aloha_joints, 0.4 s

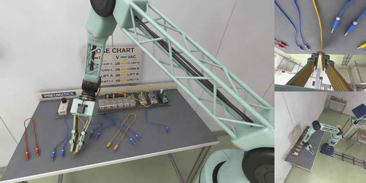R joints 54 58 101 47 59 17, 592 -408 53, 30 67 -68, -93 36 -5, 12. Torso joints 237. Base. Camera 434 107 721, -23 -80 -56, -97 25 5
[0.941, 1.018, 1.764, 0.827, 1.033, 0.294, 0.07, 0.237, 0.000, 0.000, 0.000]

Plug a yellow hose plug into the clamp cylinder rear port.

[0.926, 0.827, 1.916, 0.876, 0.789, 0.174, 0.00, 0.238, 0.000, 0.000, 0.000]
